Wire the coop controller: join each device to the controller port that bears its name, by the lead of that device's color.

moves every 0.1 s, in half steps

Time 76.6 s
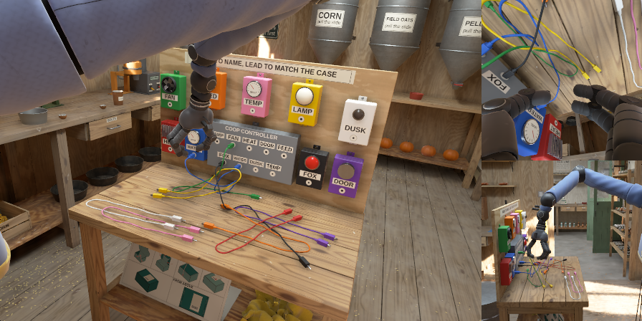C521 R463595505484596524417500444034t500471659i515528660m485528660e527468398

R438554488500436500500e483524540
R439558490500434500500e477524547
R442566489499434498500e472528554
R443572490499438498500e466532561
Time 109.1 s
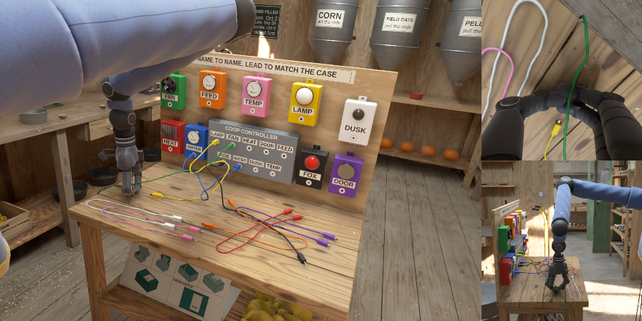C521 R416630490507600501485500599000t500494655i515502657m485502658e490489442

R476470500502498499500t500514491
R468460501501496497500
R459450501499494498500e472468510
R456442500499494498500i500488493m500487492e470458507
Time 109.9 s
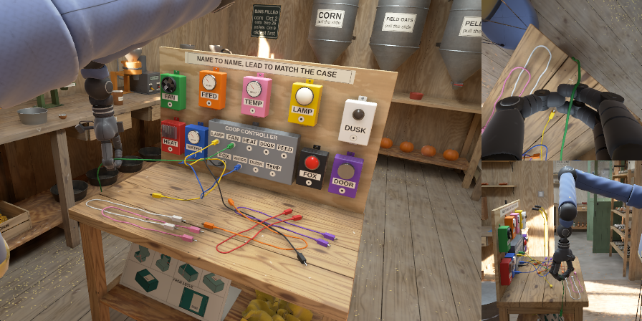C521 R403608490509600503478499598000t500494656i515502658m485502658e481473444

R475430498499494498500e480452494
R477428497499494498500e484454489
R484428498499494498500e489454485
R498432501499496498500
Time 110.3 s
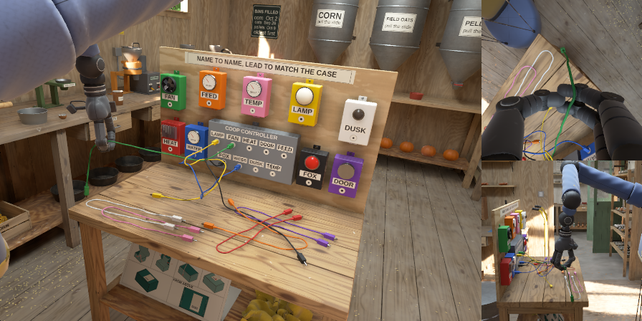C521 R399591490510599503473499596000t500494656i515502658m485502658e477462441

R521444508
R542462510500498500500
R546480510
R539492509
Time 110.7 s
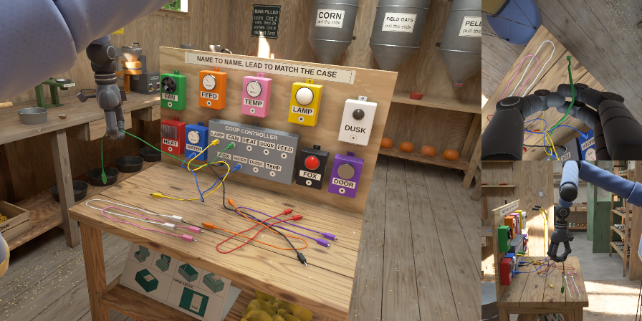C521 R406584492509600503472499596000t500494656i515502658m485501658e483457435

R526498508
R513500505
hold
R499498498
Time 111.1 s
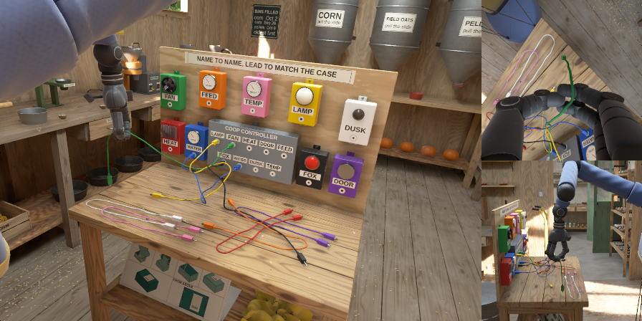C521 R410584493510599503472500596000t500494656i515502658m485501658e485457434

hold
hold
hold
hold
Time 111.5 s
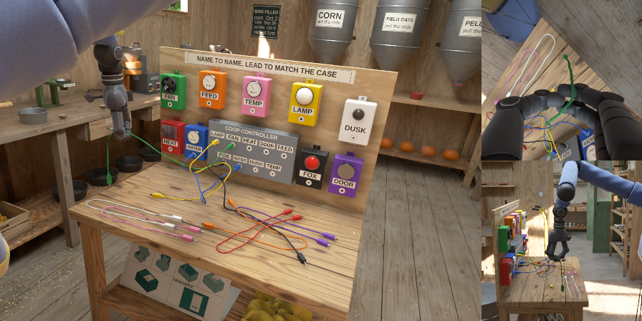C521 R411584493510599503472500596000t500494656i515502658m485501658e485457434

hold
hold
hold
hold
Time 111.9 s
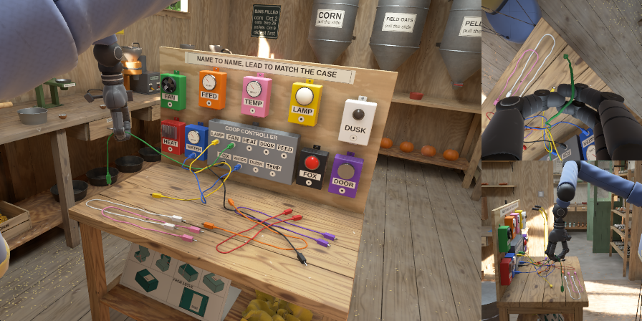C521 R411584493510599503472500596000t500494656i515502658m485501658e485457434

hold
hold
hold
hold
hold
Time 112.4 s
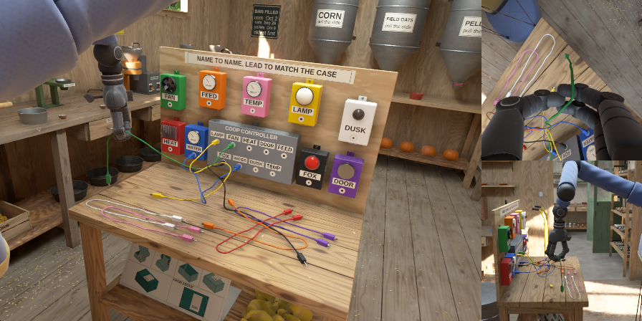C521 R411584493510599503472500596000t500494656i515502658m485501658e485457434

hold
hold
hold
hold
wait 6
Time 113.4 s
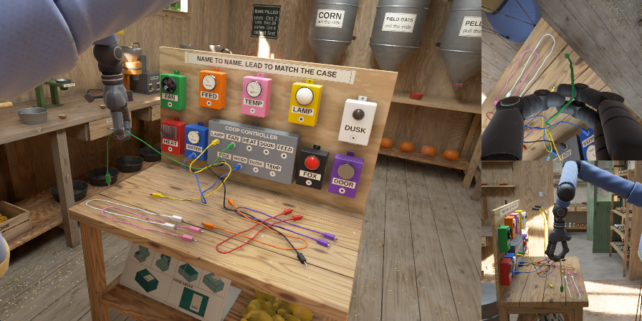C521 R411584493510599503472500596000t500494656i515502658m485501658e485457434

hold
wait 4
R503502503499496498500
R510506507501492497500e500500500
R516512512502488499500e505502498
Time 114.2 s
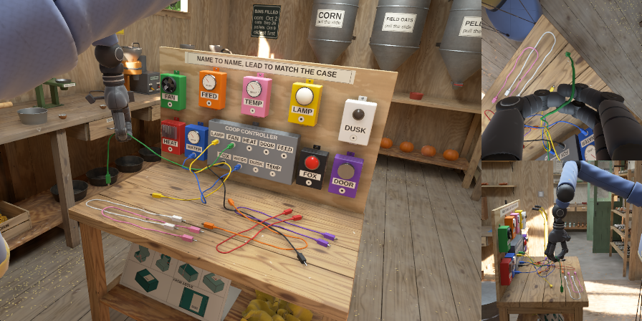C521 R412585493510599503470500595000t500494656i515502658m485501658e485457434

R523518516502482499500
R529526522501476497500
R534532527501474497500
R532536527501472497500
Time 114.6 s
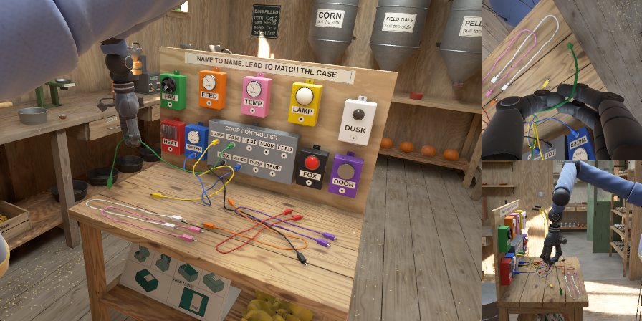C521 R418590498511599505456500590000t500494656i515502658m485501658e487459434

R527536527501470497500
R524540529503472497500
R519542529504472498500e502524510
R518544531502474499500e500524511
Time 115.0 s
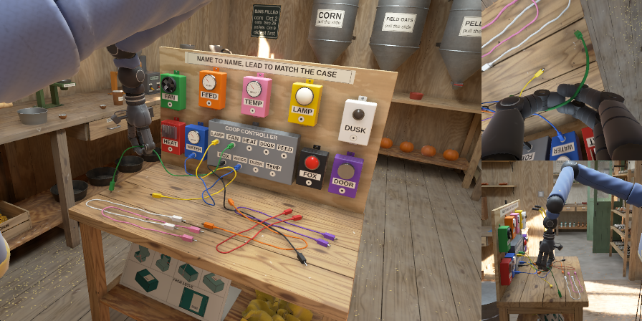C521 R425601505510599509435500576000t500494656i515502658m485501658e488464435

R518544529501478497500
R517546528502488499500
R515548528502496499500
R515546528
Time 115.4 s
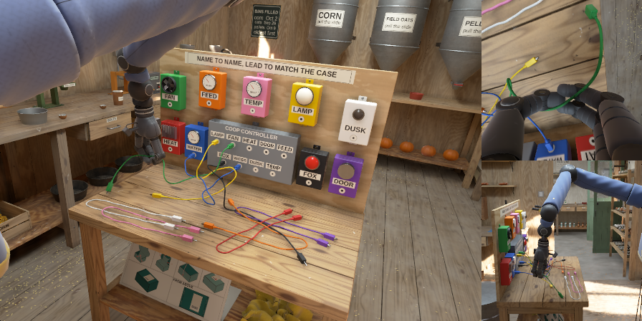C521 R429611511510599509428501569000t500494656i515502658m485501658e488471439

R511546526e495538518
R510540522e492534517
R506532519e495532513
R504522514e501522506
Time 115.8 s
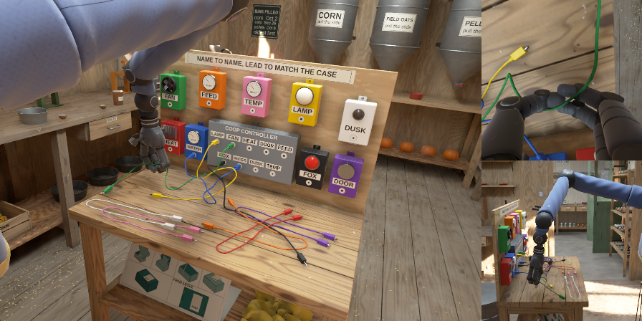C521 R432621518510599509427501569000t500494656i515502658m485501658e486478442

R503514507
R501506502
hold
hold
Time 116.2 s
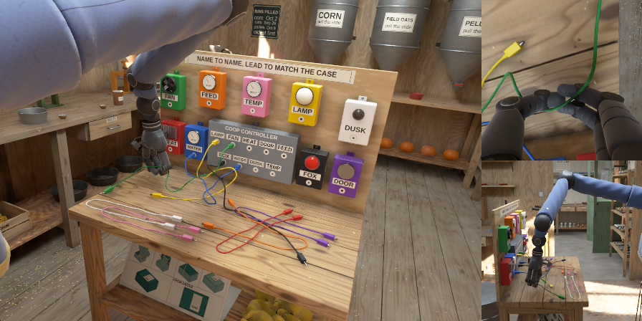C521 R432624519510599510427501569000t500494656i515502658m485501658e486480443

hold
hold
R498498501500504500500t500511492i500492494m500491494
R498496501500508500500t500496500i500507499m500507499
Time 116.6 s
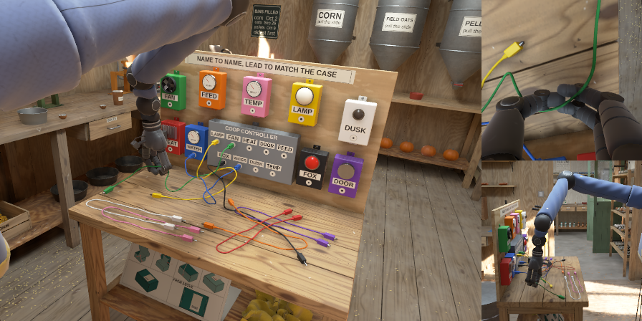C521 R432624519510599510428500570000t500494656i515502658m485502658e486480443

R497496499500514500500t500479502i500517501m500524502
R499496498500522500500t500474504i500524502m500529502
R500496500500528500500t500477504i500522502m500524502
R500494500500532500500i500517502e496512506
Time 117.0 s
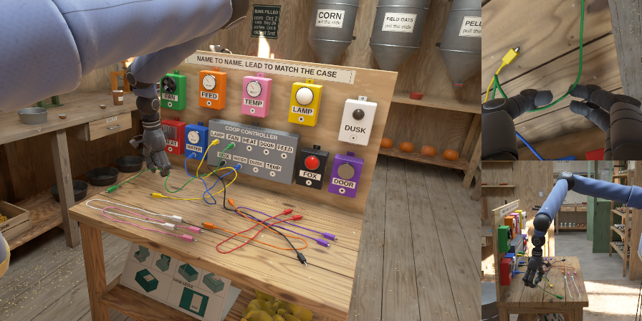C521 R433623519511599508440500580032t500471659i515523659m485527660e487482443

R500494500500536500500t500495501i500509501
R498494501500538500500t500498500
R500496500500536500500
R500496500500534500500t500500499e494514507
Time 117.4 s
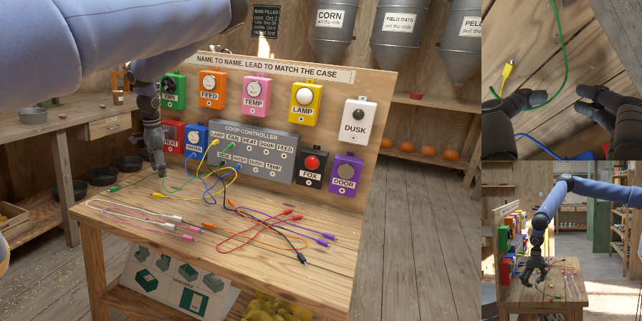C521 R433622519513599505462500592044t500466660i515532660m485532660e486485444

R500496500500530500500
R497496499500524500500
R497496499500516500500
R500496500500510500500
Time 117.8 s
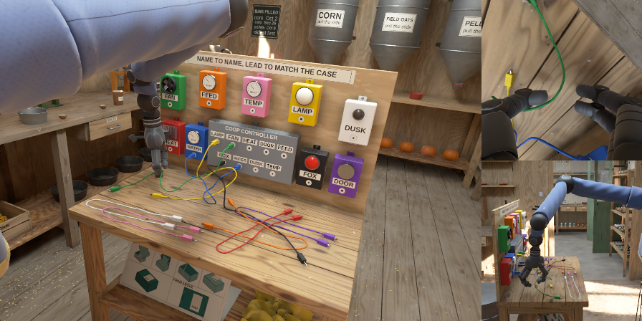C521 R434622519513599503483500599044t500466659i515532660m485532660e486486444

hold
hold
hold
R490478498499498498500t500505499i500496500m500496500
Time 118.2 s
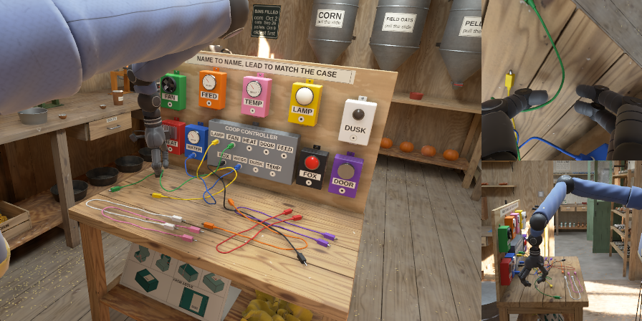C521 R434622519513599502485500599044t500466659i515532660m485532660e486486444

R480456496499494498500t500504499i500498500m500498500
R473438493502480499500t500510497i500493498m500493498e490454493
R466432489502466499500t500501500i500498500m500499500
R465442485499450498500t500506498i500494498m500494498
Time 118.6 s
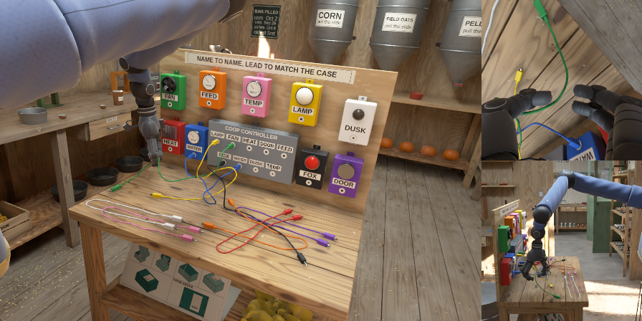C521 R430612518514599505474499597033t500473657i515528659m485528659e485476443

R468464483499438498500t500498501i500500501m500500501
R471482484501434497500t500502499i500497499m500497499e499466487
R476494486501434497500t500497501i500502501m500502501e500472489
R479502487501432497500t500498501e505486491
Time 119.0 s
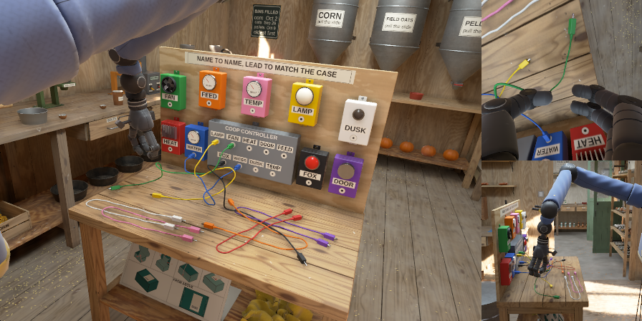C521 R423606514512599512428500570030t500473657i515525659m485526659e484468440

R481504487502432499500m500502501e512488488
R482508484502434499500e514490487
R483506486502434499500e516494486
R479506487503432501500e516494486
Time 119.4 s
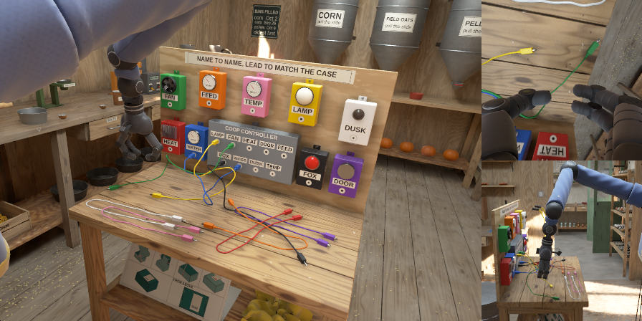C521 R419607511505598517403501524034t500471658i515527660m485527660e486465437

R482506488503434501500
R482506488504434500500
R481506487503432501500e515498489
R483506486503432501500e511496491
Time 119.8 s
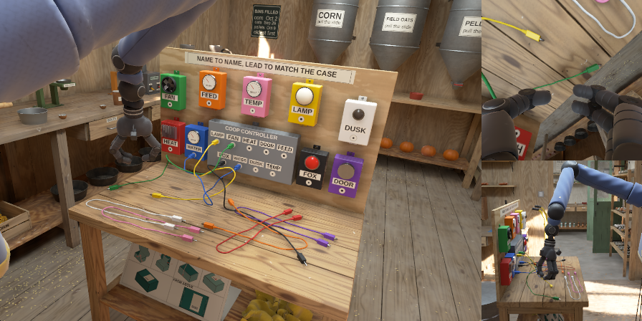C521 R416609509496598519402500479034t500471658i515527660m485527660e488463435

R482504488503432501500e510500493
R482504488503434501500e506500495
R482506488503434501500e503498497
R480506489502432504500e498500501
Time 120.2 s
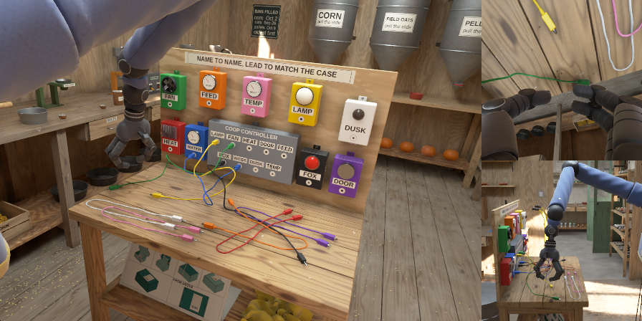C521 R411611506485598515430501428034t500471658i515527660m485527660e489461433

R480506489502432504500e494500505
R482506488501432502500e491504509
R482506488501432502500e504524509
R482508488501434502500e499526513
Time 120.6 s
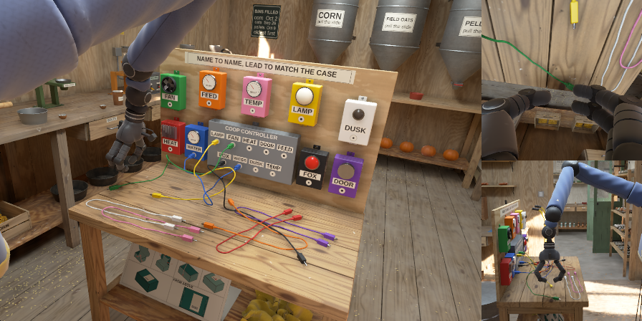C521 R407613503478597505476500403034t500471658i515527660m485528660e488462435

R483508490502434504500e477504517
R478506490499432503500e472508521
R478508490499432503500e476522524
R479516492501432502500e460512529
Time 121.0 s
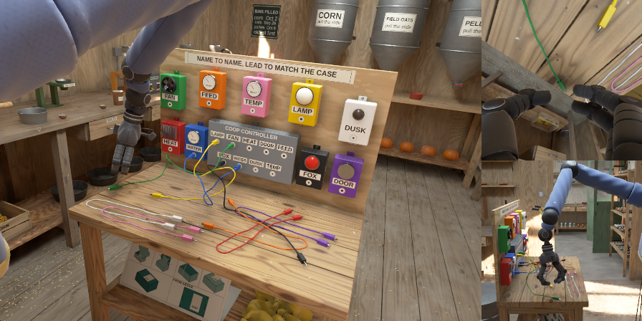C521 R404615501475597493527500404034t500471658i515527660m485528660e482464439

R480524489501434502500e454516534
R483530490498444501500e465532533
R488536492498456501500e466534531
R491538495500468500500e478538525
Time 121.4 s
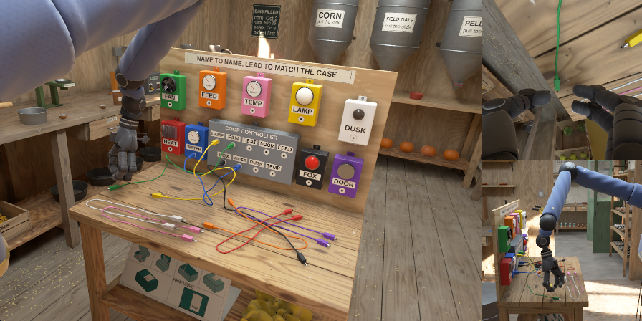C521 R400622499479596482566500425034t500471658i515527660m485528660e473468446

R495532498500484500500e499548518
R497518499500494500500e505536511
hold
hold
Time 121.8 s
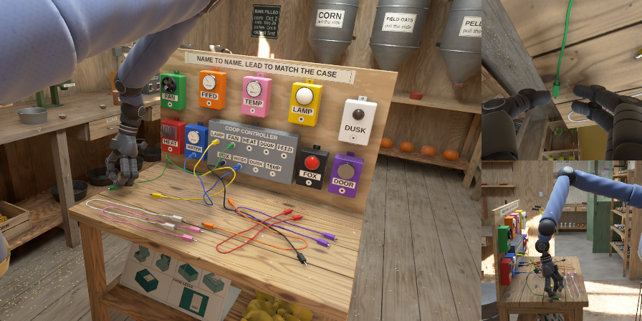C521 R400627499481596480571500430034t500471658i515527660m485528660e474474448

hold
hold
hold
hold
hold
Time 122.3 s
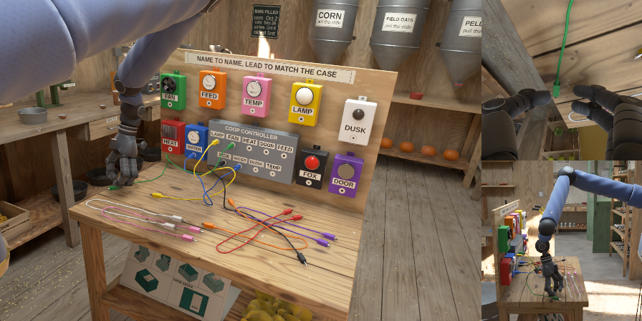C521 R400627499481596480571500430034t500471658i515527660m485528660e474474448

R494502507500504500500
R492504512500508500500
R492506512
R493504510502504499500
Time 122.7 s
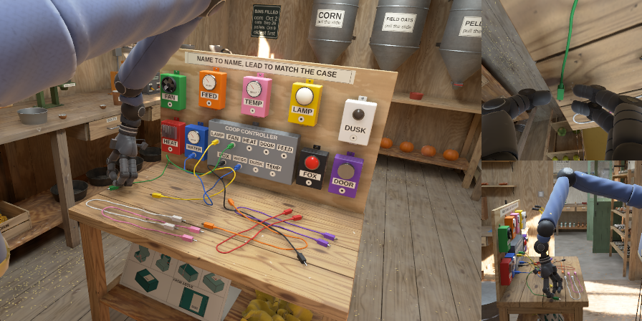C521 R399628501480596481569500427034t500471658i515527660m485528660e473476448

R495502504
hold
hold
R497504497t500505500i500496500m500496500
R497512497t500506500i500495500
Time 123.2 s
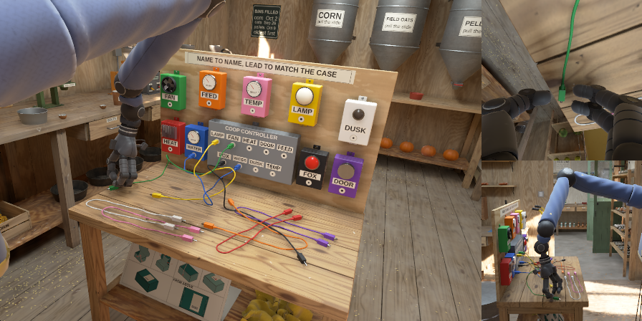C521 R399628502480596482568500427034t500471658i515527660m485527660e474477449

R499516498m500496500
R499516498t500503500i500495500m500496500
R497510499t500502500i500495500m500496500
R497504499t500502500m500496500
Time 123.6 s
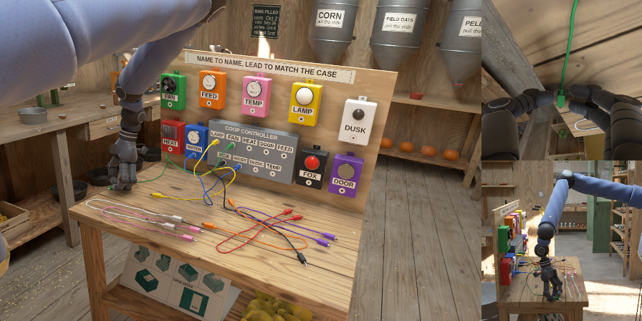C521 R399632501480596482568500427021t500478659i515520659m485522660e474479449

R497502499t500503500i500496501m500496501
Rt500503500i500496501m500496500
R496502502498500501500t500504500i500496501m500495500
Rt500504500i500496501m500495500
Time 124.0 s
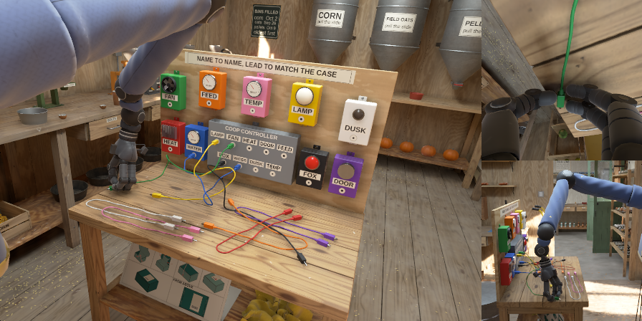C521 R399632501480596481568500427013t500481659i515515659m485517660e473480450

Rt500504500i500497501m500495500
Rt500504500i500497501m500495500
Rt500499500i500497502m500501500
Rm500501500
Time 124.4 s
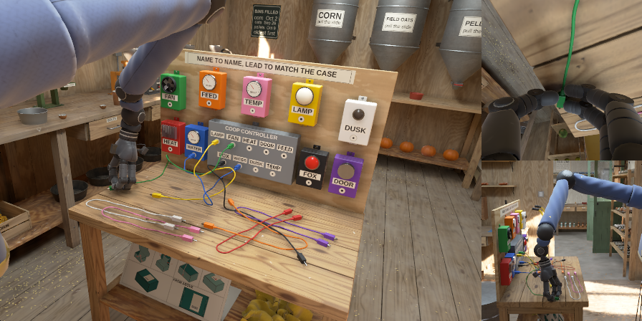C521 R399632502480596481568500427007t500484659i515512659m485514661e473480450

R497502497t500503498i500499500m500496498
Rt500512494i500494497m500490496
Rt500518489i500489494m500485492
Rt500519488i500487493m500484491
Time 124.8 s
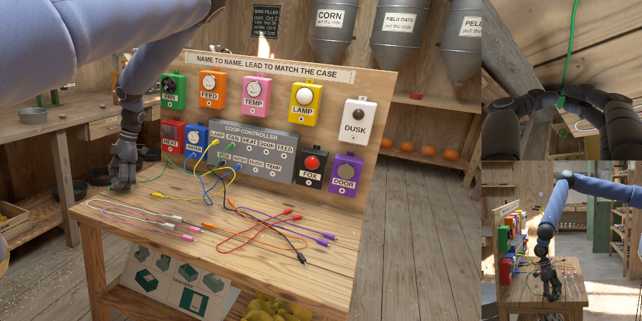C521 R399632501480596481568500427005t500485658i515511659m485513660e473480450

hold
Rm500483491
R497500497t500519488i500487493
R497488497500502500500
R497474499500506500500
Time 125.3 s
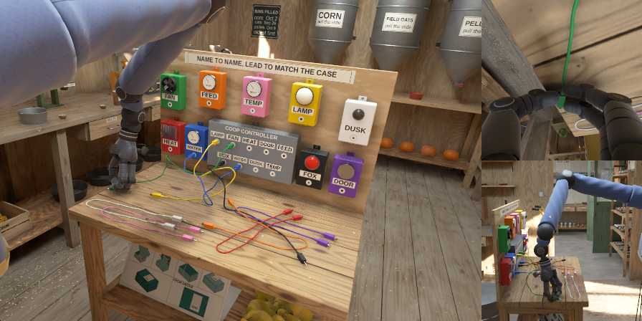C521 R399631501479596481567500426004t500486659i515511659m485514661e474479449

R503452501500516500500
R506432504500528500500t500515490i500489494m500485492
R514422507500546500500t500514492i500490495m500486493
R517422510500558500500t500515490i500489494m500485492e566484455
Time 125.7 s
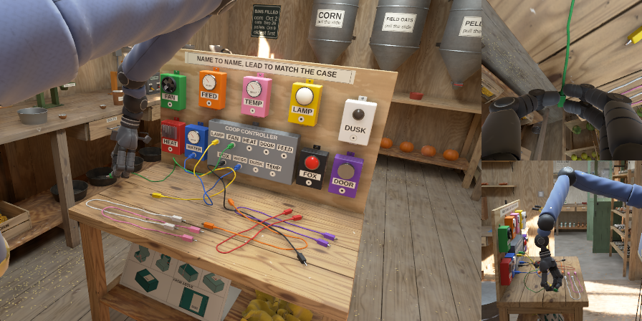C521 R401618503476596487549500413004t500486659i515511659m485514661e483474443

R522428514498566501500t500517489i500488493m500483491e567488453
R521436517498568501500t500519488i500486492m500482490e562498457
R518442516499568503500t500519486i500485491m500481489e556502460
R518444516499568503500
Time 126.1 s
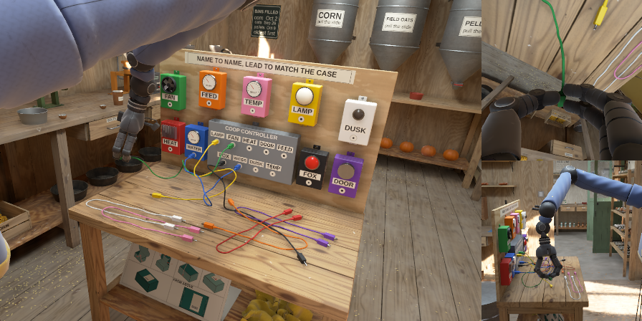C521 R406604507472596500500500400004t500486659i515511660m485514661e497471433

R521446517500568500500t500520486
R520446515500568500500
R518446516498568501500e523490477
R518444516498568501500e513484481
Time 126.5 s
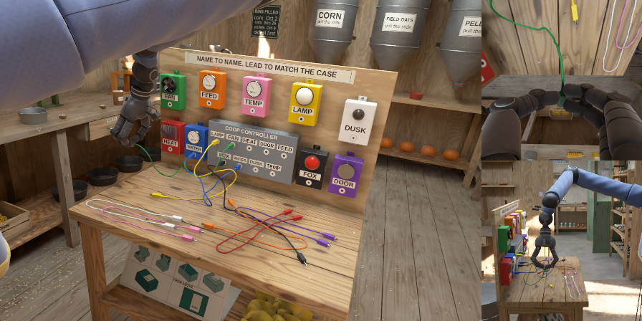C521 R411592511475596515449500414004t500486659i515511660m485514661e504470425

R516444517500568500500e507484486
R519446518500568500500e500482491
R519446518498568501500e492478497
R516446517498568501500e484478503
